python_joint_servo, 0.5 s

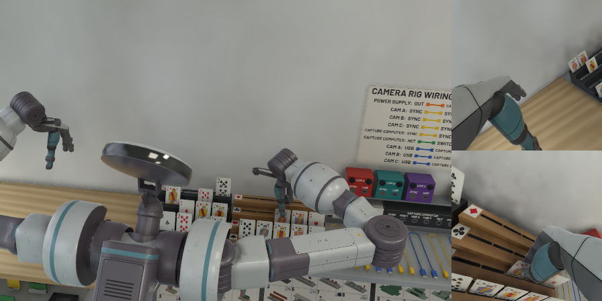R joints 138 73 -92 124 -108 86 -123, 652 -352 103, -17 -8 -98, 98 -15 -16, 0, tips 21 48 153, 25 65 155, 9 54 87. L joints 123 96 -44 128 96 -92 34, 490 450 305, 0 0 -100, -100 0 0, 119, tips 21 14 152, 30 -130 154, 6 -130 154. Torso joints 280. Camera -953 -417 1117, 88 16 -44, 20 -98 4
right.servo_j([2.408, 1.269, -1.600, 2.157, -1.892, 1.503, -2.147])
right.gripper.move(0.000)
right.move_thumb(0.021, 0.048, 0.153)
right.move_index(0.025, 0.065, 0.155)
right.move_middle(0.009, 0.054, 0.087)
left.servo_j([2.142, 1.672, -0.776, 2.241, 1.679, -1.602, 0.598])
left.gripper.move(0.119)
left.move_thumb(0.021, 0.014, 0.152)
left.move_index(0.030, -0.130, 0.154)
left.move_middle(0.006, -0.130, 0.154)
torso.move(0.280)

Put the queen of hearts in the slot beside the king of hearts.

right.servo_j([2.405, 1.270, -1.601, 2.158, -1.895, 1.501, -2.145])
right.move_thumb(0.021, 0.047, 0.153)
right.move_index(0.025, 0.066, 0.155)
